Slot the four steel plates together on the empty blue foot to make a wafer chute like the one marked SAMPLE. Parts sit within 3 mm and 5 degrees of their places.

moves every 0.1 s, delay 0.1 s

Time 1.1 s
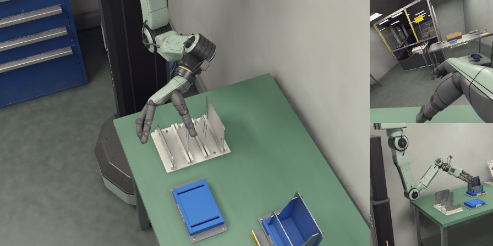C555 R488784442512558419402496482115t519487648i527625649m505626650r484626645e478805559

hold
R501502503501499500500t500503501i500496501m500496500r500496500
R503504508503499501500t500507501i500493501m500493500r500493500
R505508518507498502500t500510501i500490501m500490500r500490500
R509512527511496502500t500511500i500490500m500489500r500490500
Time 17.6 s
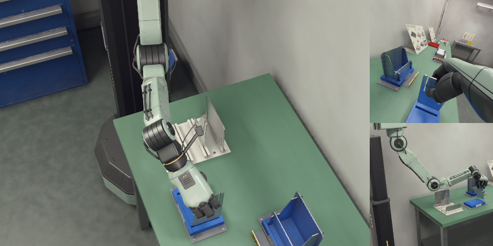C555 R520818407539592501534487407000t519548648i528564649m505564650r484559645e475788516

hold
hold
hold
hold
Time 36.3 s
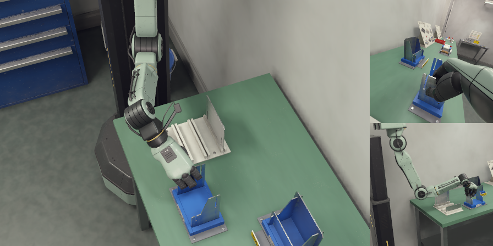C555 R507829436539592506541489409000t520548649i527565650m505564650r485558644e469801542

R500501501501499500500t500499500i500501500m500501500
Rr500501500
Ri500501500
R500501501t500499500i500501500m500501500r500502500
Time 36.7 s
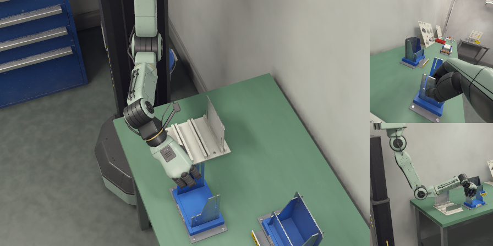C555 R507829437539592507542489410001t520546649i527567650m505565650r485558644e468801542

Rt500497500i500503500m500503500r500504500
Rt500493500i500507500m500508500r500505499
Rt500493500i500509500m500510500r500513501
Ri500505500m500506500r500512501
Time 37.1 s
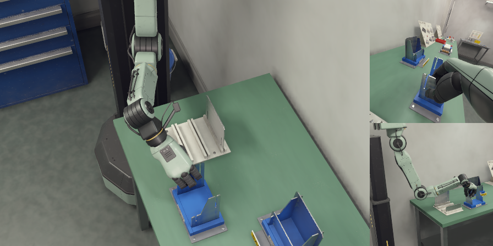C555 R507830437539592507542489410010t520542649i527572650m505571650r485562644e468801542

Ri500501500r499510502
Ri500498500
Rm501499500
hold
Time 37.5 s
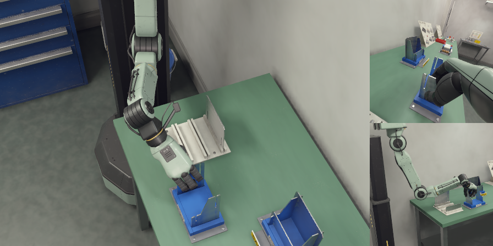C555 R507829437539592507542489410017t520539649i527574650m505575650r484574646e469801542

hold
R500493501t500497500i500503500m500503500r500504500
R500485501t500495500i500505500m500505500r500505500
R499473502
R499465503500501500500
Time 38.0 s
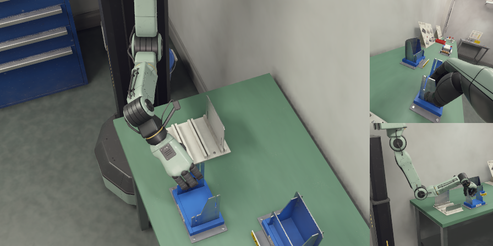C555 R507825437539592507542489410024t520535649i527577650m505578650r484578646e468800541

R497464505500504500500
R495468509501507500500
R493477514502512500500
R491487516502516500500
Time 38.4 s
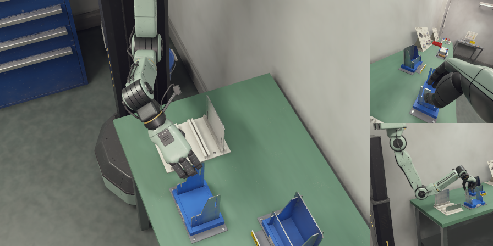C555 R505810440540592504533489406027t520534649i527579650m506579650r484579646e469801543

R491495517501517500500
R491499516501517500500
R491503515502517500500
R491506515502517500500
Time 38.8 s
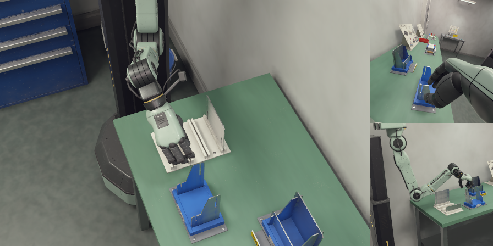C555 R501808446540592496511491401027t520533649i527579650m506579650r484579646e469804552

R492509515502517500500
R493511514501517500500
R493512514501517500500
R493512514502517500500
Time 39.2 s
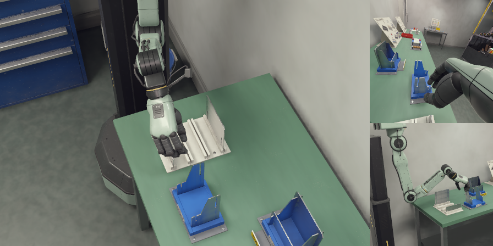C555 R497812453538592487481494402027t520533649i527579650m506579650r484579646e470806567

R492512513502518500500
R492512513501518500500
R493512513501517501500
R494512514502517501500
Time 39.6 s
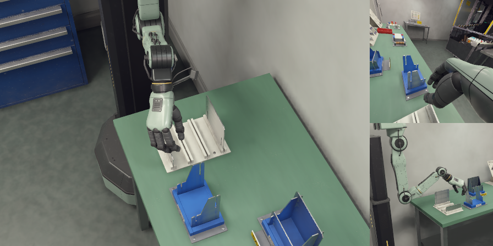C555 R494817459534592479455496411027t520533649i527579650m506579650r484579646e469806576

R493512514502517500500
R493512513502517500500
R493513513502517500500
R493512513501517500500
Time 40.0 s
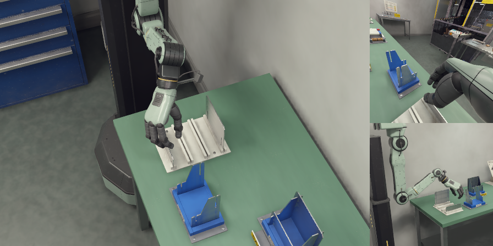C555 R491822464528592473436498424027t520533649i527579650m506579650r484579646e467806580

R493512513502517500500
R493512513502517500500
R493512513502518500500
R494511512502517500500
